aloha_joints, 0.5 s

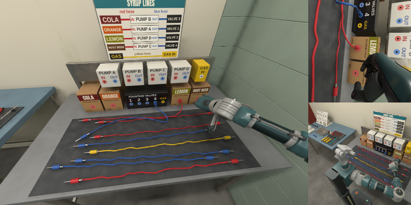R joints 50 77 -58 114 36 -45 -4, 577 -350 114, 49 -52 -70, 73 68 0, 17, tips 17 24 106, 17 69 108, 6 44 74, -10 40 66, -21 39 60. Torso joints 598. Base. Head -6 41. Camera 135 -12 567, 75 -8 -66, -10 -99 0
[0.866, 1.339, -1.008, 1.988, 0.635, -0.788, -0.078, 0.18, 0.017, 0.024, 0.106, 0.017, 0.069, 0.108, 0.006, 0.044, 0.074, -0.010, 0.040, 0.066, -0.021, 0.039, 0.060, 0.598, 0.000, 0.000, 0.000, -0.104, 0.716]

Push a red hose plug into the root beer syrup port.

[0.897, 1.211, -0.998, 1.901, 0.437, -1.128, 0.208, 0.18, 0.017, 0.024, 0.106, 0.017, 0.069, 0.108, 0.006, 0.043, 0.074, -0.010, 0.040, 0.066, -0.021, 0.039, 0.060, 0.597, 0.000, 0.000, 0.000, -0.104, 0.717]
